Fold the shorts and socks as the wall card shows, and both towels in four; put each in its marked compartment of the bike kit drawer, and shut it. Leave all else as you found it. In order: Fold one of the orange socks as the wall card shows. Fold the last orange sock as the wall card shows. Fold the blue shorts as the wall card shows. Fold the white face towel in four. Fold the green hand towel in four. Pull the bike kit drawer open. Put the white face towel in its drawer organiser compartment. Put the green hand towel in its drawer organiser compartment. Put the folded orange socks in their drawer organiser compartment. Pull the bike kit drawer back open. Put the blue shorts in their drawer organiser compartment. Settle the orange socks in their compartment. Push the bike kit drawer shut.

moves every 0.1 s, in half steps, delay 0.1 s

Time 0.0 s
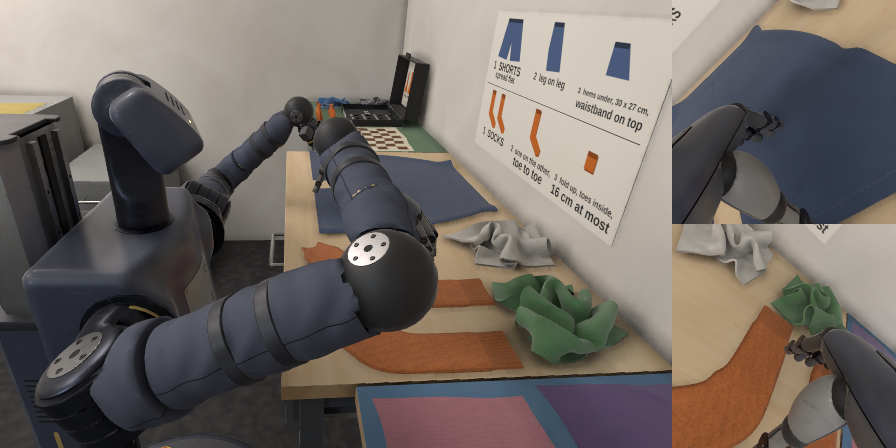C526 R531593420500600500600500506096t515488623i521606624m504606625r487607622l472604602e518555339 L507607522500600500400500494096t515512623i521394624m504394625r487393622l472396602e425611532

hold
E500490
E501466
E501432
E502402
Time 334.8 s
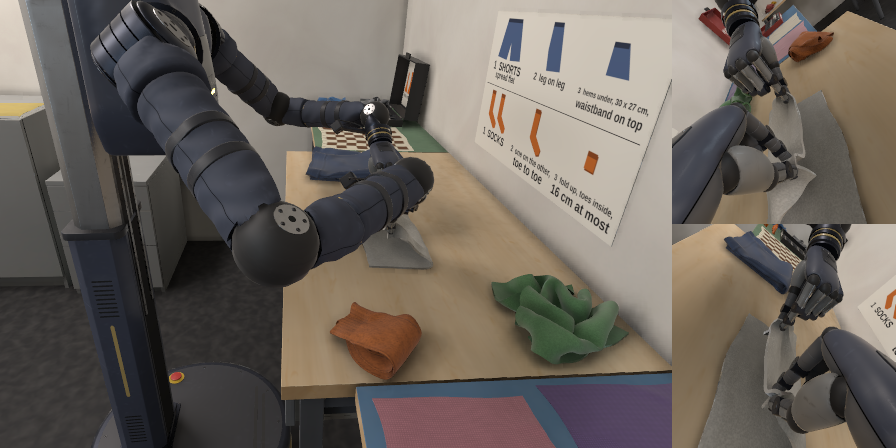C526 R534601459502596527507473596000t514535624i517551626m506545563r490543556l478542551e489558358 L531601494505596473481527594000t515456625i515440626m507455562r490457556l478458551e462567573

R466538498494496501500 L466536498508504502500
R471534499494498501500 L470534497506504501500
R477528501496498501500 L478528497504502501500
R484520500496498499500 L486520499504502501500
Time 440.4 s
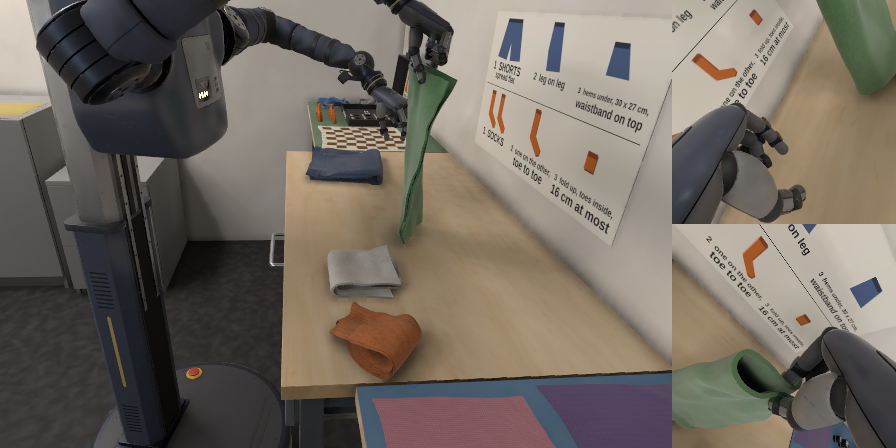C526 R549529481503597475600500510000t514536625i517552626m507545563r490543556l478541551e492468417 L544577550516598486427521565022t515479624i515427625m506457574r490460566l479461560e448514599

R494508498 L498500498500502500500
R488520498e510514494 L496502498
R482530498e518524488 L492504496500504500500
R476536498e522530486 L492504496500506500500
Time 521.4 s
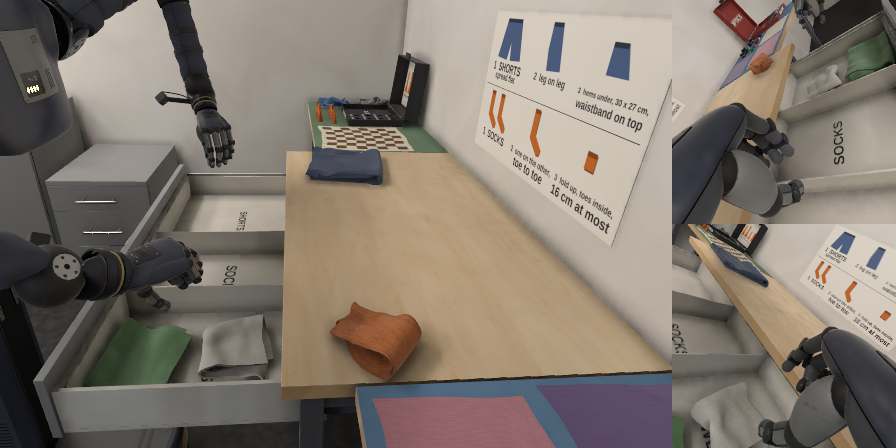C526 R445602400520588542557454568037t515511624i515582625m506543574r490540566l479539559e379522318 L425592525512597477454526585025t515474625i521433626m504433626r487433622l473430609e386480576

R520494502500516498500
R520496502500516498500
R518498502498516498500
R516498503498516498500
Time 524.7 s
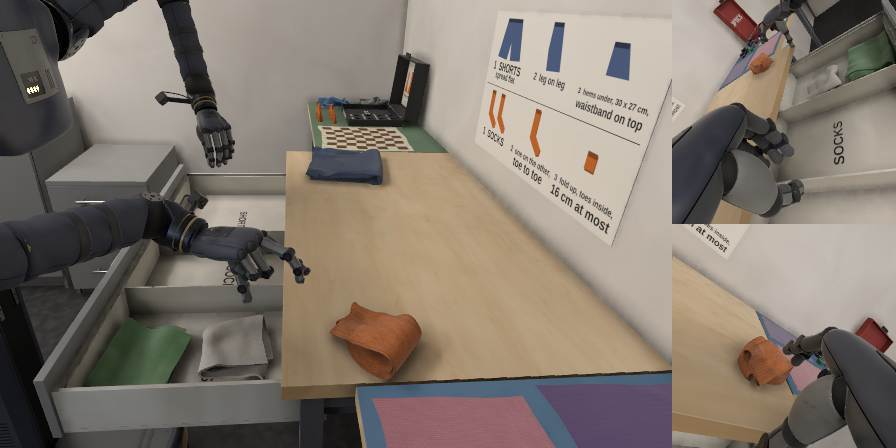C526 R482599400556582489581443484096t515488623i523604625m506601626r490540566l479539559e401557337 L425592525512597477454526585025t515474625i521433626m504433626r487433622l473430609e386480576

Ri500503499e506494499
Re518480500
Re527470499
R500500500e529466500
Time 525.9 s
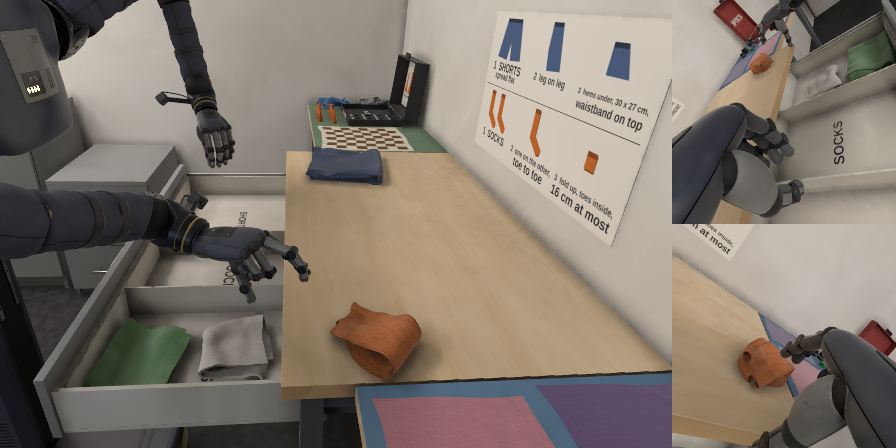C526 R483599399555583490582444488087t515496624i524596626m506598625r490540566l479539559e411540336 L425592525512597477454526585025t515474625i521433626m504433626r487433622l473430609e386480576

R525484479499478504500t500512500i500490500m500488500e490446478
R527486479501476506500t501507500i500497500m500496500e509418488
R530488475501474506500t500502500i500498500m500498500e504420489
R532488472500472508500t500504500i500498500m500497500
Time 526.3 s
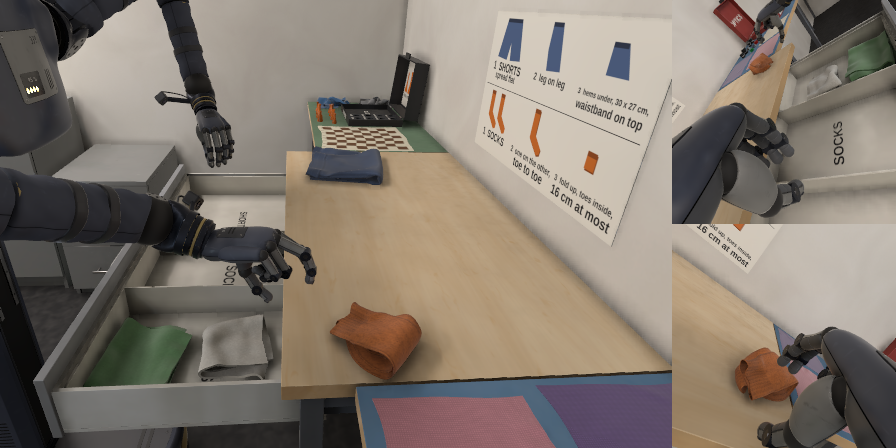C526 R489595394553585501585447503061t515509624i524586626m506585625r490540566l479539559e409524331 L425592525512597477454526585025t515474625i521433626m504433626r487433622l473430609e386480576

R536490473500470508500t500501500i500499500m500498500
R541492472500466508500t500504500i500498500m500498500
R545494472498466508500t501512499i500493500m500494499r500500498l500500498
R546498475498468508500t500501500i500499500m500499500r499500500l500500501
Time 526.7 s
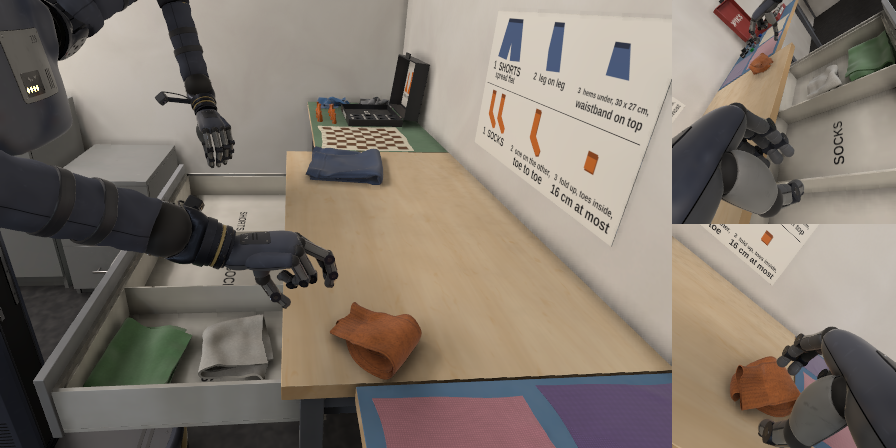C526 R496593389547588511585452521058t515511624i524584626m506583625r490540566l479539559e406520329 L425592525512597477454526585025t515474625i521433626m504433626r487433622l473430609e386480576

R545504481496468507500t500497500i500500499r500500501l500500501
R545510481496468507500i500502500r500500501l500500501
R547516481496470507500
R547522479494472507500e519568524
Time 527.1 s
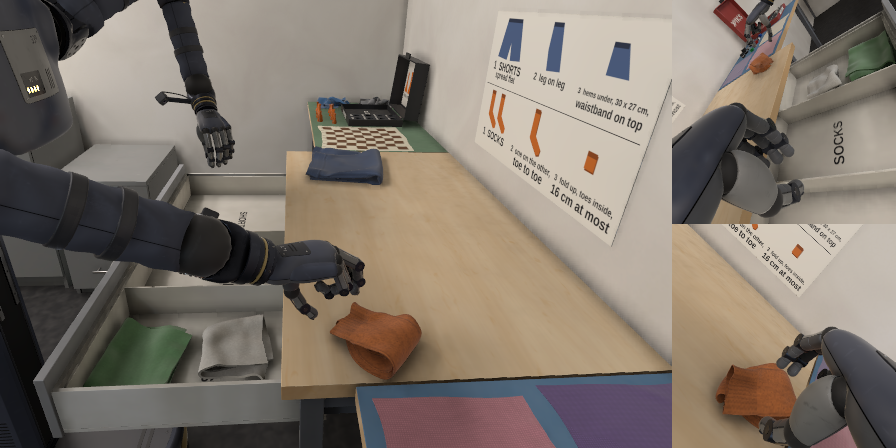C526 R506594384538591519580458543055t515512624i524582625m506582625r490540566l479539560e408523330 L425592525512597477454526585025t515474625i521433626m504433626r487433622l473430609e386480576

R546522483496474507500e526570534
R540526486496476507500e532558541
R533520490497480504500e534542542
R524514495500486502500e527528536
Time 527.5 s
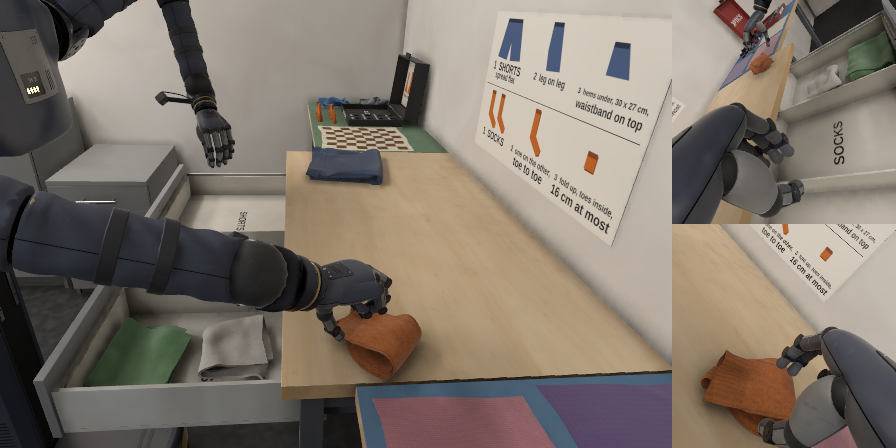C526 R516600380528593523572464559056t515511624i524582626m506582625r490540566l479539560e414537337 L425592525512597477454526585025t515474625i521433626m504433626r487433622l473430609e386480576

R513508499500492502500e517518524
Re506508509
hold
R500498500
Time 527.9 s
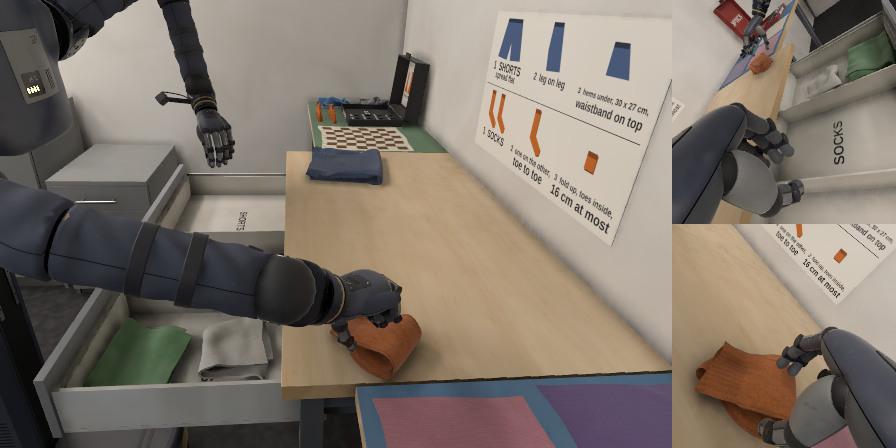C526 R519602380525594524568465565056t515511624i524582626m506582625r490540566l479539560e418541343 L425592525512597477454526585025t515474625i521433626m504433626r487433622l473430609e386480576

hold
R500504500
R500510500
R500518500
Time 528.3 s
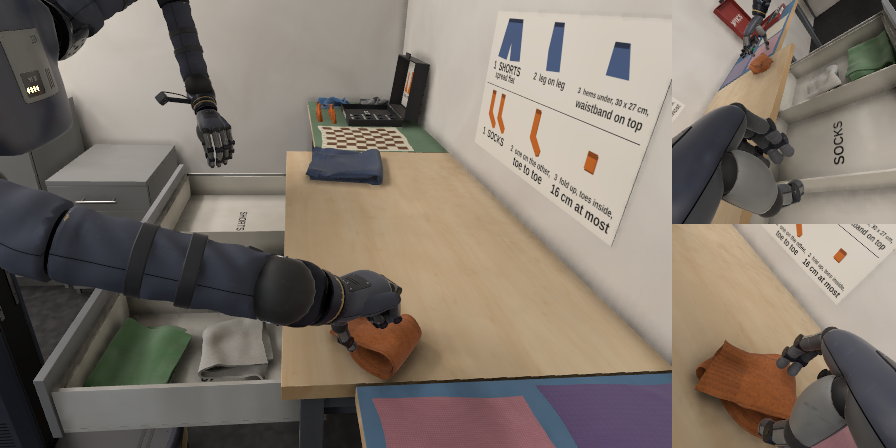C526 R519603379525594524568465565056t515511624i524582626m506582625r490540566l479539560e418541343 L425592525512597477454526585025t515474625i521433626m504433626r487433622l473430609e386480576

R500522500
R500524500
R500526502
R500524502
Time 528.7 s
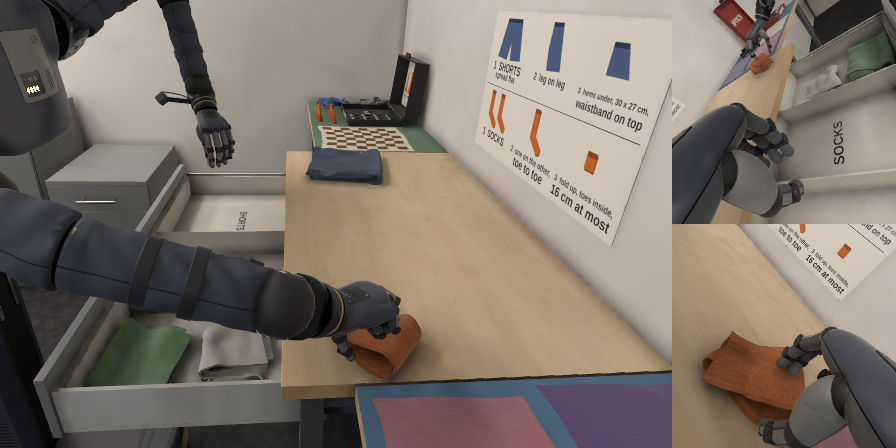C526 R519607380525594524568465565056t515511624i524582626m506582625r490540566l479539560e418544344 L425592525512597477454526585025t515474625i521433626m504433626r487433622l473430609e386480576

R500522500
R500518498
R500512500
R500508500
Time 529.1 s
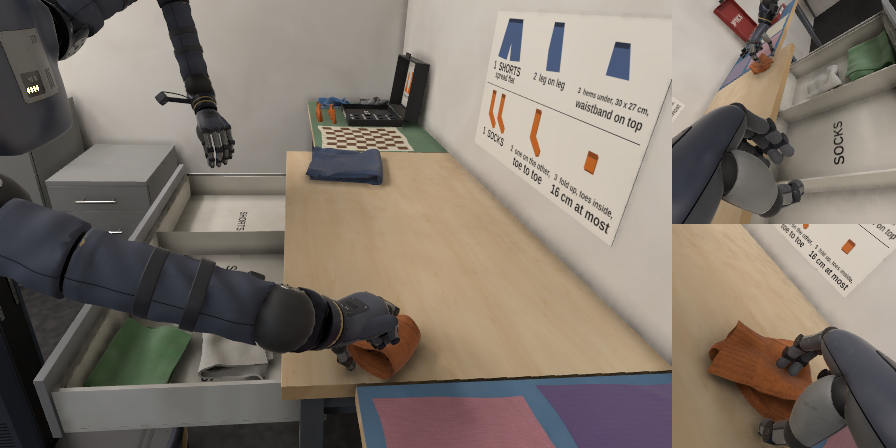C526 R519611380525594524568465564056t515512624i524582626m506582625r490540566l479539560e419547347 L425592525512597477454526585025t515474625i521433626m504433626r487433622l473430609e386480576

hold
hold
R502508502502500498500t500503500i500498500m500498500
R504508503505500495500t500506500i500495500m500495500
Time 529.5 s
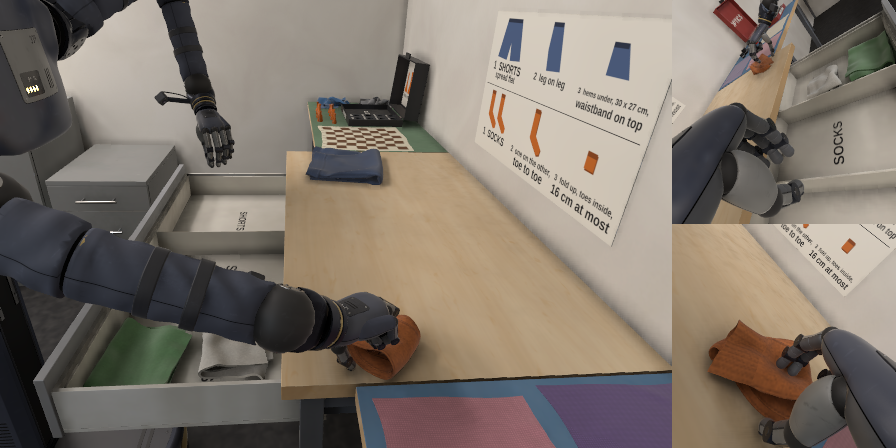C526 R519611380525594524568465564056t515512624i524582626m506582625r490540566l479539560e419547347 L425592525512597477454526585025t515474625i521433626m504433626r487433622l473430609e386480576

R505508505506500493500
R505508505506500493500i500495500m500495500
R503508505507500493500t499503500i500494500m500495500e492526509
R503508505507500493500t499503500m500495500e491530512
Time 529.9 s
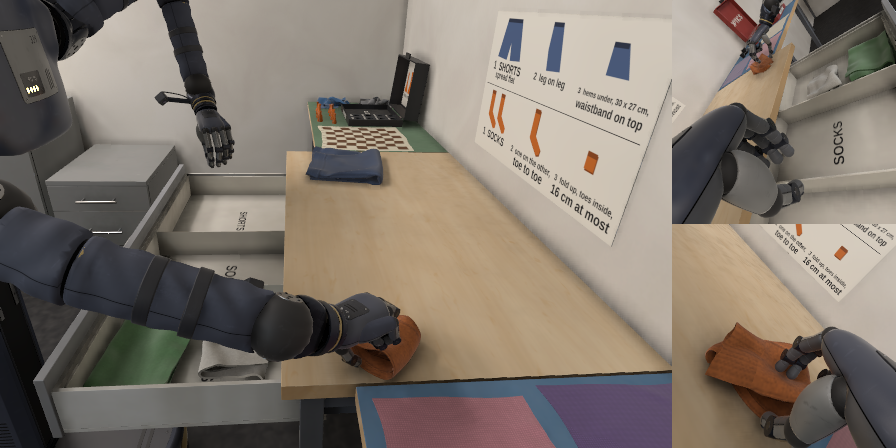C526 R520612381530591529566459562042t515519624i524576626m506576625r490540566l479539560e418551348 L425592525512597477454526585025t515474625i521433626m504433626r487433622l473430609e386480576

R503508507508500491500t500503500i500494499m500495500
R505508505510500490500t500502500i500494499m500495500
R503508505511500488500t500502500i500495500m500495500
R503508505511500488500t500502500m500495500e494532521
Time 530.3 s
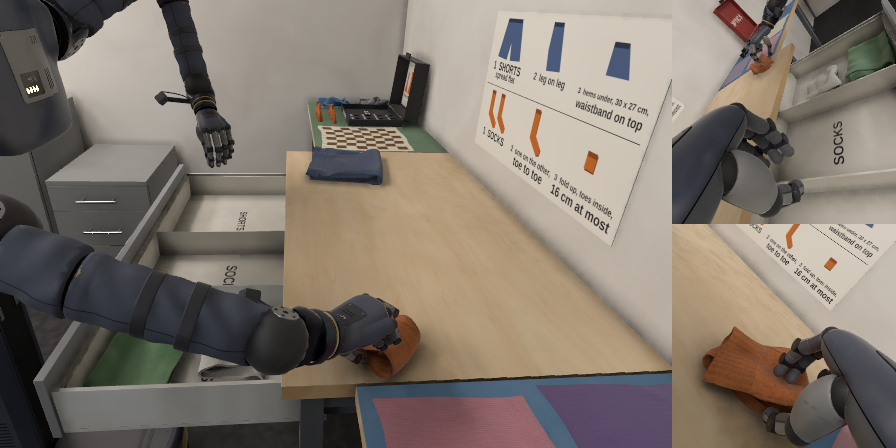C526 R521612382535587534564451560032t515523624i524570625m506571625r490540566l479539560e417555350 L425592525512597477454526585025t515474625i521433626m504433626r487433622l473430609e386480576

R503508505513500486500t500502501i500496500m500495500e494538527
R504510503518500483500t500502501i500495500m500495500e499536535
R504510503521500480500t500502501i500495500m500495500e507534544
R503510505521500478500t500502501i500495500m500495500e516526552
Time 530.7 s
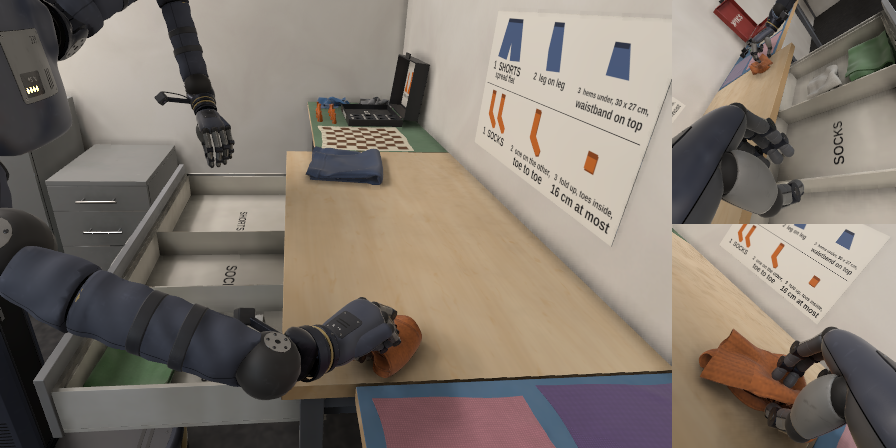C526 R522612382545578543557438553023t515528624i524565625m506565625r490540566l479539560e416561355 L425592525512597477454526585025t515474625i521433626m504433626r487433622l473430609e386480576

R501510504513500484500t500503500i500495500m500495500e513514535
Rt500503501i500494500m500495500e507504516
Rt500502501i500494500m500494500
Rt500503500i500493499m500494499
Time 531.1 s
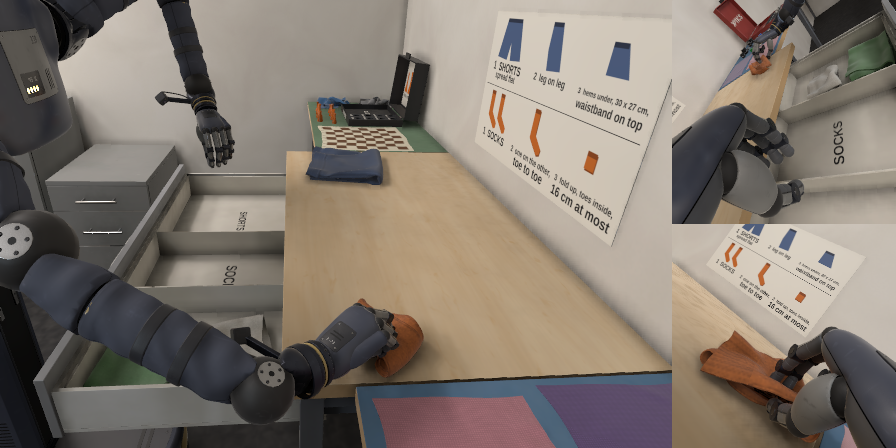C526 R523612383552570549551429548013t515533624i524561626m506561626r490540566l479539560e418565362 L425592525512597477454526585025t515474625i521433626m504433626r487433622l473430609e386480576

Rt500505500i500492499m500493499
Rt500501500i499492499m500492499
Ri499496499
Rt500508498i498493498m499494497
Rt502520493i497488495m499490494r500500498l500500498
